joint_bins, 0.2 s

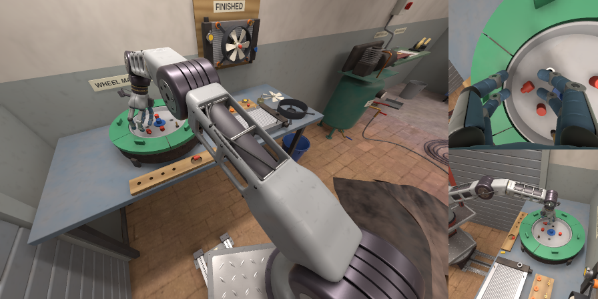R joints -33 64 37 18 78 42, 902 494 134, -15 27 -95, 96 -18 -21, 48, tips 18 -32 147, 18 32 146, -18 32 147, -18 -32 147. Torso joints 379. Base. Camera 303 181 551, 69 -8 -72, -11 -99 0

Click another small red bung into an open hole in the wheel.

124 127 127 111 125 183 98 128 128 128 128 128 128 128 128 128 128 128 128 128 128 128 128
